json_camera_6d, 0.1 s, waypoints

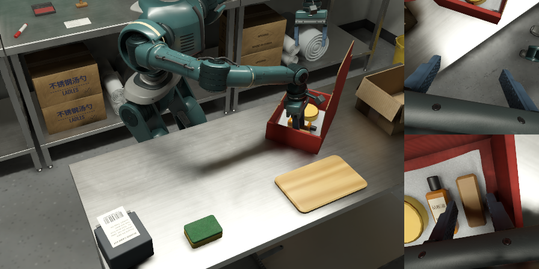R 340 -27 1477, 17 81 57, -46 57 -68, 45. L 416 -354 1622, 5 92 38, -92 -10 38, 90. Base. Camera 994, 0 -76 -65
{"right": {"position": [0.340, -0.027, 1.477], "rotation": [0.872, 0.142, -0.469, -0.458, 0.575, -0.678], "gripper": 0.045}, "left": {"position": [0.416, -0.354, 1.622], "rotation": [-0.392, 0.369, -0.843, -0.919, -0.103, 0.382], "gripper": 0.090}, "base": [0.000, 0.000, 0.000]}

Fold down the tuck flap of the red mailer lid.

{"right": {"position": [0.330, -0.080, 1.431], "rotation": [0.867, 0.147, -0.475, -0.467, 0.572, -0.675], "gripper": 0.045}, "left": {"position": [0.406, -0.348, 1.600], "rotation": [-0.082, 0.377, -0.923, -0.991, -0.129, 0.035], "gripper": 0.090}, "base": [0.000, 0.000, 0.000]}
